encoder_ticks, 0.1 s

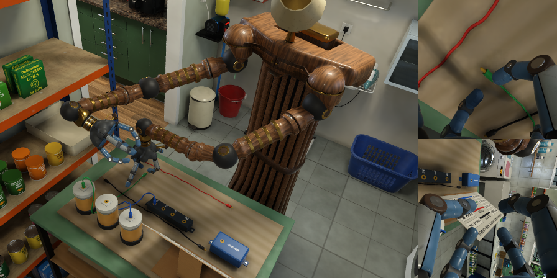R joints 30 72 -55 52 121 -110 -40, 764 -161 383, -42 80 -42, 49 59 64, 55, tips 0 -38 179, 37 0 179, 0 38 179, -38 0 179. L joints -15 65 -80 64 64 -87 5, 593 -304 54, -1 0 -100, -30 95 0, 28, tips 0 24 163, 146 0 157, 0 -24 163, -144 0 159. Torso joints 439. Base. Camera 1339 731 1364, -58 -50 -65, -71 69 11
2394,2862,1418,2636,3428,793,1596,55,0,-38,179,37,0,179,0,38,179,-38,0,179,1872,2793,1134,2773,2776,1055,2107,28,0,24,163,146,0,157,0,-24,163,-144,0,159,439,0,0,2048

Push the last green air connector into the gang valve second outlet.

2394,2862,1418,2636,3428,793,1596,55,0,-37,179,38,0,179,0,37,179,-38,0,179,1864,2778,1131,2754,2765,1073,2094,28,0,24,163,146,0,158,0,-24,163,-147,0,156,440,0,0,2048
